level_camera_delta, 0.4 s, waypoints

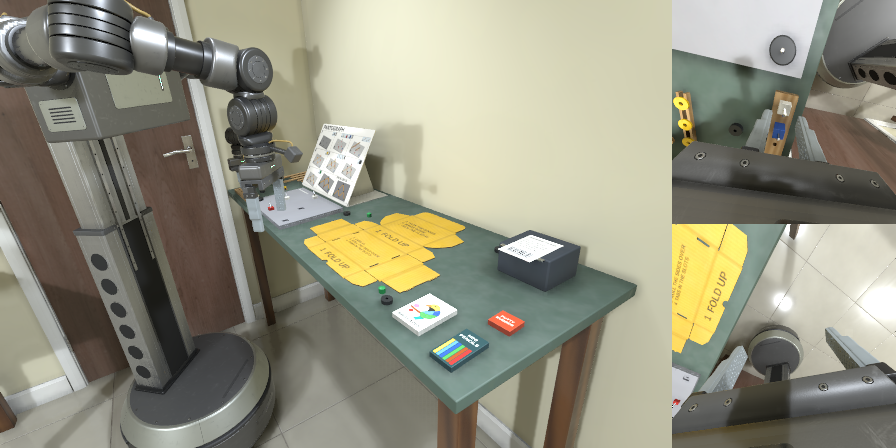R -168 261 717, 0 100 0, -24 0 -97, 110. L -422 389 1472, 0 100 1, -88 0 -48, 34. Base. Camera 1261, -4 38 92, 100 10 0

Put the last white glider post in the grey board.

R500500500 L499541499499500500500 B500500500
